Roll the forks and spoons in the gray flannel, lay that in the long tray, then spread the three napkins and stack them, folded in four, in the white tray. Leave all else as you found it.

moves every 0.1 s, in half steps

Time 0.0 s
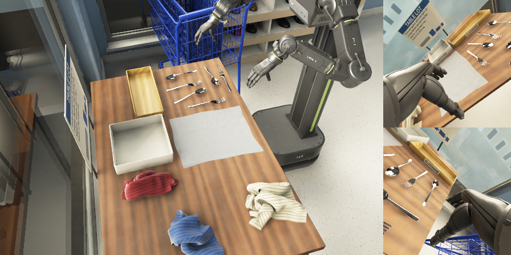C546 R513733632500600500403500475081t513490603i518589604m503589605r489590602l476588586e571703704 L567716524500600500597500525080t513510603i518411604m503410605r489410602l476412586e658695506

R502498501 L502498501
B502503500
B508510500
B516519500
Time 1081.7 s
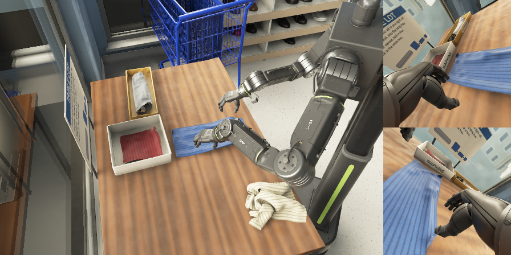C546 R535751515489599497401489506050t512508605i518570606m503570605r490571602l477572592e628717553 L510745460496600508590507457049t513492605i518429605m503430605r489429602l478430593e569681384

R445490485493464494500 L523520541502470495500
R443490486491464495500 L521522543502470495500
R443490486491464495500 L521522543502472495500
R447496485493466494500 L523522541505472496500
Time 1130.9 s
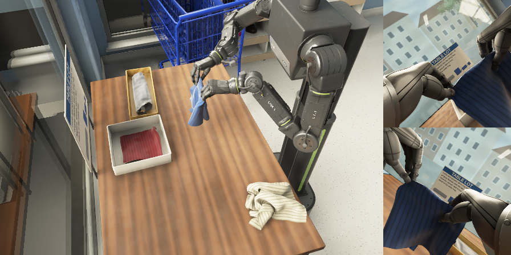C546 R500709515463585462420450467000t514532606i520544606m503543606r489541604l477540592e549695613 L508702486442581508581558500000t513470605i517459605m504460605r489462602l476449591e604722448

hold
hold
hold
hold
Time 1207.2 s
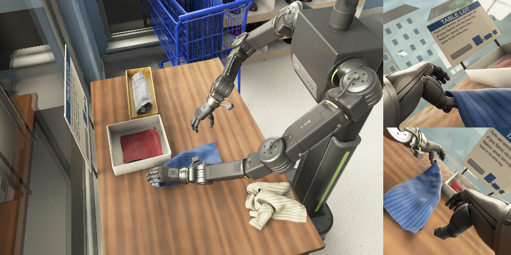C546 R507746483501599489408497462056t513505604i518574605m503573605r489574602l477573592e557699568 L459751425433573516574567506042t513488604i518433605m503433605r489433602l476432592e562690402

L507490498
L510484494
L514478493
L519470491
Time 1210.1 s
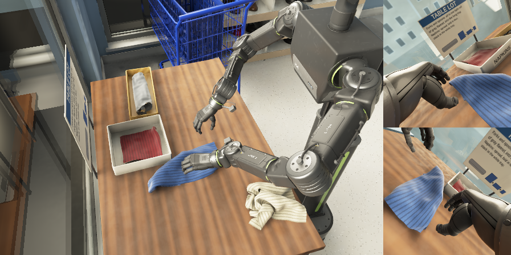C546 R509747482501599489408497462041t513513604i518567605m503567605r489567602l477569592e558700567 L496739428466593517594534501042t513488604i518433605m503433605r489433602l476432592e573667371

R507506496 L556518523497500481500
R507506498498498499500 L554520523499500481500e493494504
R507506498498498499500 L553522525499500481500e490492506
R505506497 L553522525499500481500
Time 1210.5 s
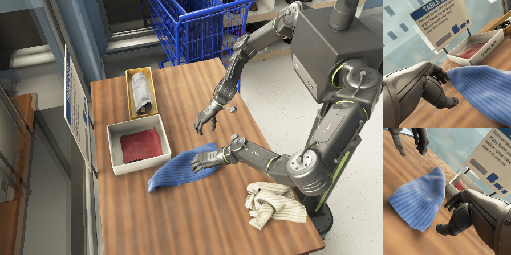C546 R510748481502599488408497461041t513513604i518567605m503567605r489567602l477569592e558701566 L505743432477596516597523501042t513488604i518433605m503433605r489433602l476432592e573666371

R505506495 L553522525498500483500
R505506495498500499500 L552522522498500483500
R507506496498498499500 L552522522498500483500
R507506496 L552522522498500483500
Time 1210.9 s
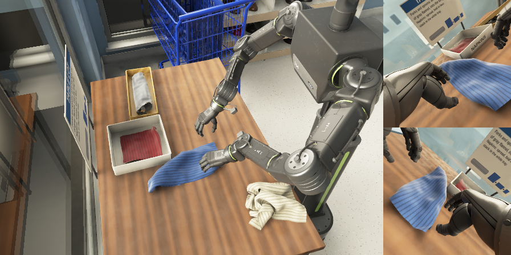C546 R511750480502599487408497461041t513513604i518567605m503567605r489567602l477569592e559701566 L514747436486598515599514501042t513488604i518433605m503433605r489433602l476432592e572667371

R507504498498498499500 L548520521498500483500e490500508
R505504497 L542518520498500485500
R505502497498500499500 L533512515499502487500
L522508510498500491500
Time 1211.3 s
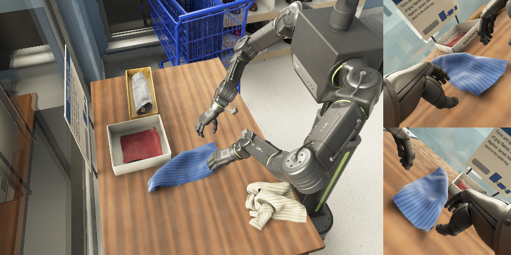C546 R511751480502599486408497460041t513513604i518567605m503567605r489567602l477569592e559702566 L522750439495599514600505501042t513488604i518433605m503433605r489433602l476432592e571668373

R502500499 L513504506
L508502502
hold
hold
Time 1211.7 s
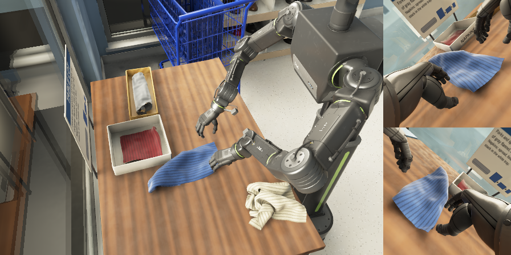C546 R511751479503599486408497460041t513513604i518567605m503567605r489567602l477569592e559702566 L523751439497599514600503501042t513488604i518433605m503433605r489433602l476432592e570668373

hold
R501504498500498500500
R497510497500496500500
R494520492502494501500
R489530489502492501500
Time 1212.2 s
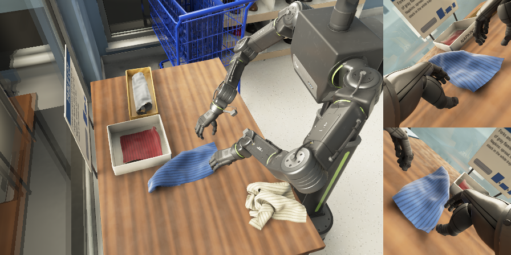C546 R510753479503599487409497458041t513513604i518567605m503567605r489567602l477569592e559702565 L523751439497599514600503501042t513488604i518433605m503433605r489433602l476432592e570668373

R483540485503488503500
R482546483503488503500
R481546485503488503500
R485542486501490502500
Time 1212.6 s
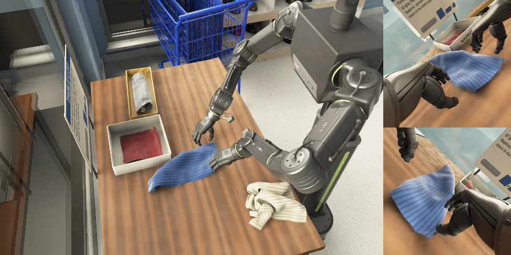C546 R508760476503599488412497453041t513513604i518567605m503567605r489567602l477569592e557704561 L523751439497599514600503501042t513488604i518433605m503433605r489433602l476432592e570668373

R490534491501492502500
R495528495
R499522498
R500522500
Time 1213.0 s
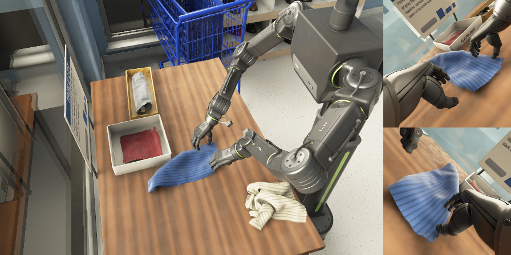C546 R506765475502599489414497450041t513513604i518567605m503567605r489567602l477569592e557705558 L523751439497599514600503501042t513488604i518433605m503433605r489433602l476432592e570668373

R502518501
R502516501
R502510501
R502508501
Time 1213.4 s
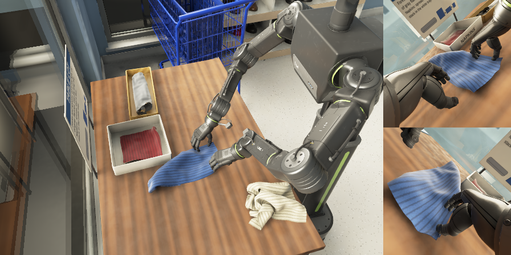C546 R506768475502599489414496450041t513513604i518566605m503567605r489567602l477569592e557705557 L523751439497599514600503501042t513488604i518433605m503433605r489433602l476432592e570668373

hold
hold
Rt500499501
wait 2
Rt500502500i500498500m500498500r500498500l500499500
Rt500505500i500495500m500495500r500495500l500496500
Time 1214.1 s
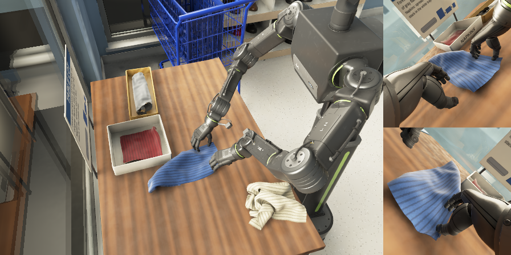C546 R506768475502599489414497450041t512512605i518566605m503567605r489567602l477569592e557705557 L523751439497599514600503501042t513488604i518433605m503433605r489433602l476432592e570668373

hold
Ri500496500m500495500r500495500l500496500
Rt500505500i500496500m500495500r500495500l500496500
Ri500496500m500495500r500495500l500496500
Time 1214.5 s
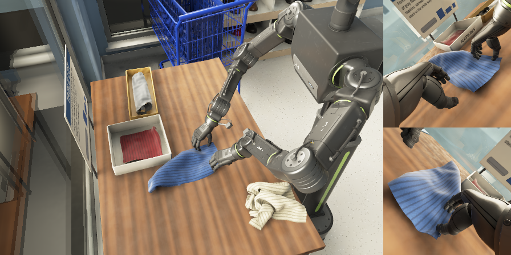C546 R506768475503599489414497450034t512514605i518561605m503560605r489561602l477563592e557705557 L523751439497599514600503501042t513488604i518433605m503433605r489433602l476432592e570668373

Rt500505500i500496500m500495500r500495500l500496500
Rt500506500i500496500m500495500r500495500l500496500
Ri500496500m500495500r500495500l500495500
Rt500507500i500496500m500495500r500495500l500495500
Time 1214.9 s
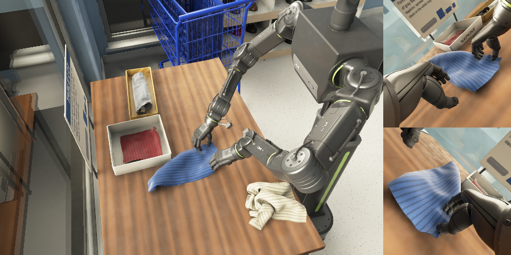C546 R506768475503599489414497450027t512515605i518556605m503554605r489554602l477558592e557705557 L523751439497599514600503501042t513488604i518433605m503433605r489433602l476432592e570668373

Rt500507500i500496500m500495500r500495500l500494500
Rt500508499i500496500m500495500r500495500l500494500
Rt500508499i500496500m500494500r500495500l500494500
Rt500508499i500496500m500494499r500495500l500494500
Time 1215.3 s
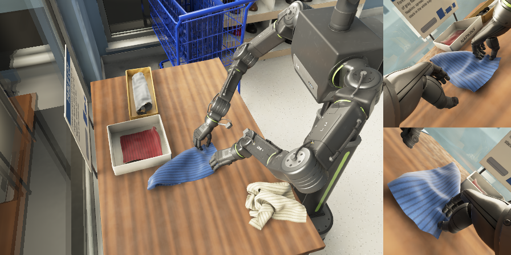C546 R506768475502599489414497450017t512520605i518551605m503549605r489548602l477551592e557705557 L523751439497599514600503501042t513488604i518433605m503433605r489433602l476432592e570668373

Rt500507500i500495500m500495500r500495500l500494500
Rt500506500i500495500m500495500r500495500l500494500
R501504502t500506500i500495500m500495500r500495500l501494500
Rt500507500i500495500m500495500r500495500l501495499
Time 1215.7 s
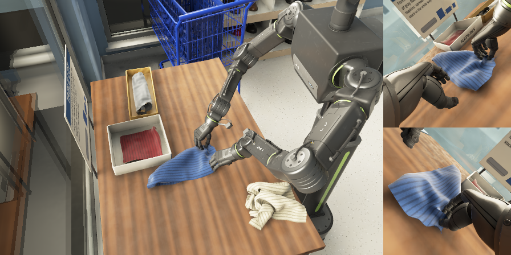C546 R506768475502599489414496450006t512525605i518545605m503543605r489542602l476543592e557705557 L523751439497599514600503501042t513488604i518433605m503433605r489433602l476432592e570668373

Rt500507500i500495500m500495500
R504502501t500508500i500494499
Rt500508499m500500499l500499500
Rt501513496i499494498m500496498
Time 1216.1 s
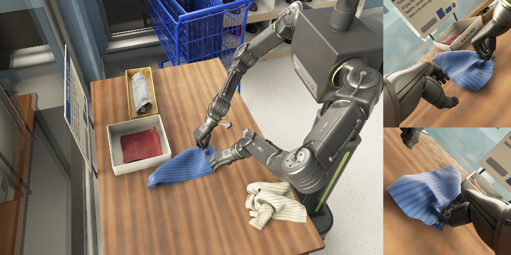C546 R506767475502599489414496450000t512529606i518542605m503541606r489539602l477540591e557705557 L523751439497599514600503501042t513488604i518433605m503433605r489433602l476432592e570668373

Rt502525490i498488495m501492496
Rt504534483i498483492m501488495
hold
hold
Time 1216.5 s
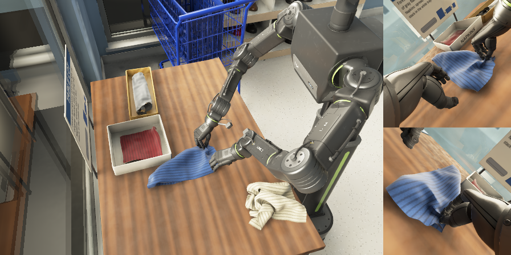C546 R506767475502599489414496450000t513529606i518540605m505541606r489539602l477540591e557705557 L523751439497599514600503501042t513488604i518433605m503433605r489433602l476432592e570668373

R504502501t504534483i497484492m500489494
R504498501t504532484i498485492
R504494501499500502500t503531486i498486493m500490495
R503488503497500503500t503529487
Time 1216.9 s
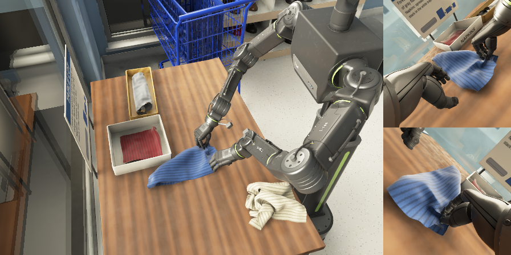C546 R506767475502599489414496450000t512530605i518541605m502541606r489539602l477540591e558706557 L523751439497599514600503501042t513488604i518433605m503433605r489433602l476432592e570668373

R503482503i498486493
R503478503497500505500t503528488i498487494m502490495
R504476501497500505500m501491495e495492511
R504474501497500505500t503527488e497492512
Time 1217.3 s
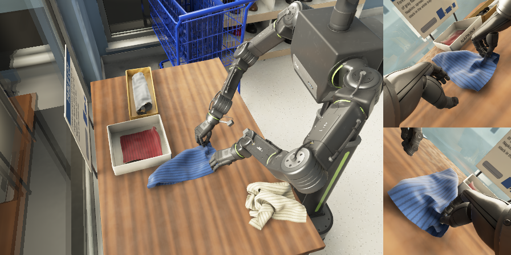C546 R506764475499599487414493450000t512530606i516541605m501540606r489539602l477540591e558705559 L523751439497599514600503501042t513488604i518433605m503433605r489433602l476432592e570668373

R504474501497500505500
R502474501497498505500t504527489
R504476501497500505500
R504476501497500505500
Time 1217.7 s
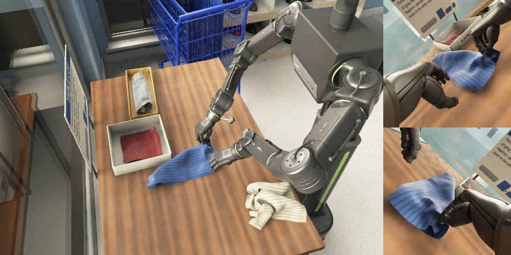C546 R506759475496599485414489450000t512530606i516541605m502540606r489539602l477540591e558704561 L523751439497599514600503501042t513488604i518433605m503433605r489433602l476432592e570668373

R504478501
R504480501499500504500
R504486501499500504500
R502490501
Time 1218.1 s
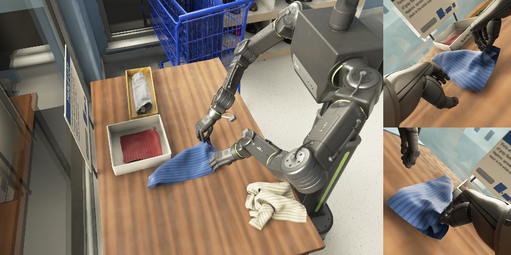C546 R507757475494599484414487450000t512530606i516541605m502540606r489539602l477540591e559704562 L523751439497599514600503501042t513488604i518433605m503433605r489433602l476432592e570668373

R502494501
Rt504526489
hold
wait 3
R504496501
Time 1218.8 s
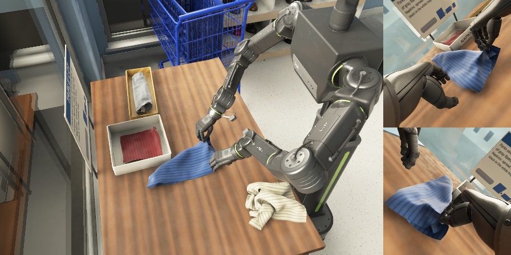C546 R507756475493599484414486450000t512530606i516541605m502540606r489539602l477540591e559704562 L523751439497599514600503501042t513488604i518433605m503433605r489433602l476432592e570668373

R504490501498500501500
R506482502497500503500
R508474502497500505500
R509468505496500507500
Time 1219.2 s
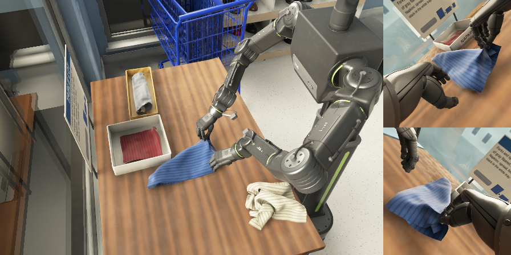C546 R507754475492598483415485450000t512530606i516541605m502540606r489539602l477540591e559704564 L523751439497599514600503501042t513488604i518433605m503433605r489433602l476432592e570668373

R512462503496502507500
R512460503496502507500
R512458503495502509500
R512456503495500509500
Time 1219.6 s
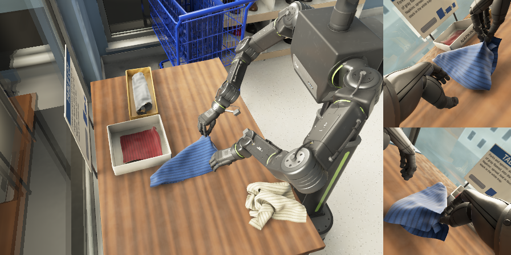C546 R509746475487597480415479452000t512530606i516541605m502540606r489539602l477540591e561703566 L523751439497599514600503501042t513488604i518433605m503433605r489433602l476432592e570668373

R512456503495500509500
R512458503495500509500
R512458503496502507500e501492513
R512458503496502507500e499492512
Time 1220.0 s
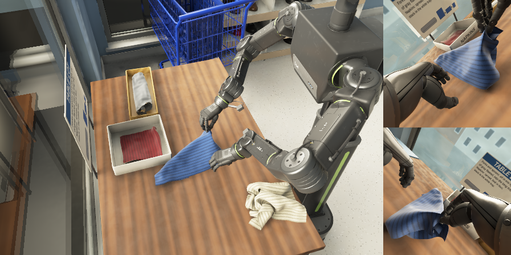C546 R510739476482596478416474453000t512530606i516541605m502540606r489539602l477540591e562702568 L523751439497599514600503501042t513488604i518433605m503433605r489433602l476432592e570668373

R512456503494502507500e499492512
R512458503494502509500e503494511
R512458503495502509500
R512458503495502509500
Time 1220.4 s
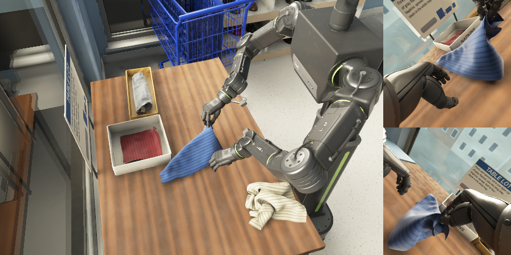C546 R512732476477594476417468454000t512530606i516541605m502540606r489539602l477540591e562701570 L523751439497599514600503501042t513488604i518433605m503433605r489433602l476432592e570668373

R514458502495500509500
R512462503496500507500
R512466503496500507500
R508474502
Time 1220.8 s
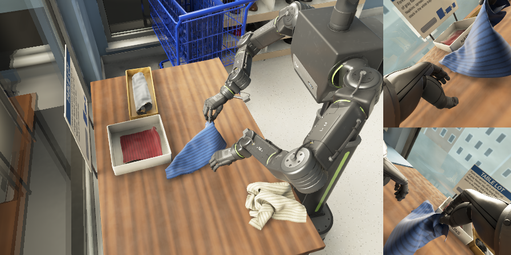C546 R513726476473593474418464455000t512530606i516541605m502540606r489539602l477540591e563701572 L523751439497599514600503501042t513488604i518433605m503433605r489433602l476432592e570668373

R506482502
R504490501
hold
hold
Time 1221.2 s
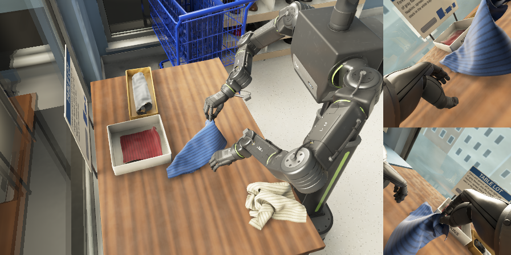C546 R514725477473592473418463456000t512530606i516541605m502540606r489539602l477540591e563700572 L523751439497599514600503501042t513488604i518433605m503433605r489433602l476432592e570668373

R502498501
hold
hold
hold
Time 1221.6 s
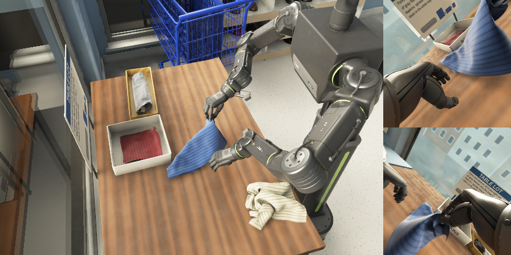C546 R514724477473592473418463456000t512530606i516541605m502540606r489539602l477540591e563700572 L523751439497599514600503501042t513488604i518433605m503433605r489433602l476432592e570668373

hold
hold
R501500502
R502502507 L501498502
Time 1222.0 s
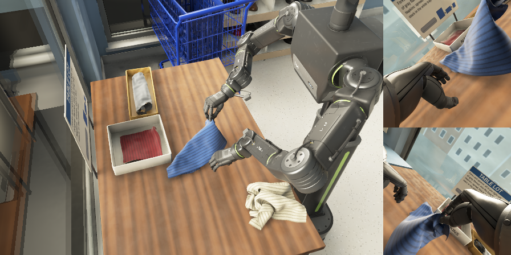C546 R514725477473592473418463456000t512530606i516541605m502540606r489539602l477540591e563700572 L523751439497599514600503501042t513488604i518433605m503433605r489433602l476432592e570668373

R501508513500496500500
R501510519501494498500 L503496505
R500514525501492496500 L503496505
R501518527503492497500 L505496505
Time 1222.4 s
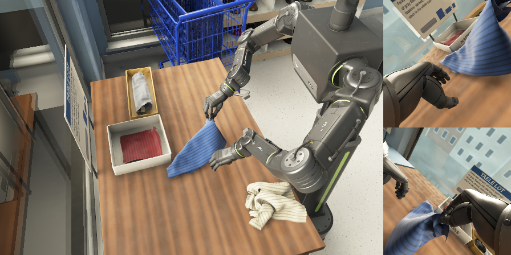C546 R513727480475593473419464453000t512530606i516541605m502540606r489539602l477540591e564698575 L523750440497599514600503501042t513488604i518433605m503433605r489433602l476432592e570668373

R500520529503490497500 L505496505
R500520531503490497500 L505496505
R498518531501490496500 L503496505
R498518531501490496500 L503496505
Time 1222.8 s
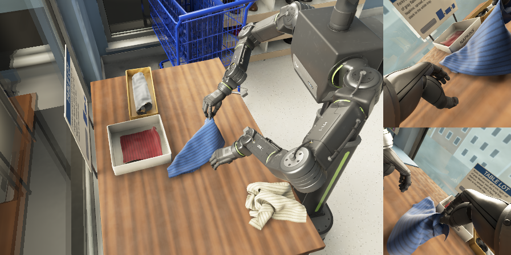C546 R513730485478594473422467448000t512530606i516541605m502540606r489539602l477540591e565694580 L524750441497599514600503501042t513488604i518433605m503433605r489433602l476432592e570668374

R498520531503492497500 L503496505
R500522529503492495500 L504496507
R501526527503492495500 L504496507500498500500
R501528525503492495500 L504498509500496500500
